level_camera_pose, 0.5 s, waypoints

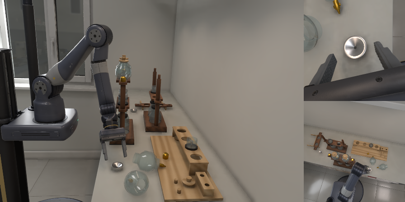R -132 530 920, 26 77 -58, -91 -1 -41, 76. Base. Camera 1399, 2 28 96, 100 -5 0
R467632480526577442409499459076 B500500500

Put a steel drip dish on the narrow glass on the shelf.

R469639475526577442409499459047
